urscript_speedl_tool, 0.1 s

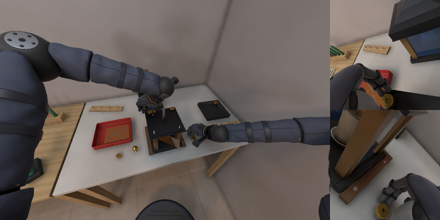R 163 575 348, 1 100 4, -46 -3 89, 33, tips 15 22 124, 24 71 125, 6 71 125, -10 40 66, -21 39 59. L -78 409 400, 0 100 0, 80 0 -60, 30, tips 15 -24 124, 24 -69 125, 6 -69 125, -10 -41 64, -22 -40 58. Base. Head 0 45. Camera 590, 0 70 71, 100 0 0

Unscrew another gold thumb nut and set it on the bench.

speedl(in_tool([0.000, 0.000, 0.000, 0.00, 0.00, 0.00]), a=5) # right
rq_move(163) # right
set_thumb([0.000, 0.000, 0.000]) # right
set_index([0.000, 0.000, 0.000]) # right
set_middle([0.000, 0.000, 0.000]) # right
set_ring([0.000, 0.000, 0.000]) # right
set_little([0.000, 0.000, 0.000]) # right
speedl(in_tool([0.004, 0.005, -0.001, -0.01, -0.01, 1.97]), a=5) # left
rq_move(175) # left
set_thumb([0.000, 0.000, 0.000]) # left
set_index([0.000, 0.000, 0.000]) # left
set_middle([0.000, 0.000, 0.000]) # left
set_ring([0.000, 0.000, 0.000]) # left
set_little([0.000, 0.000, 0.000]) # left
set_base([0.000, 0.000, 0.00])
set_head([0.00, 0.00])
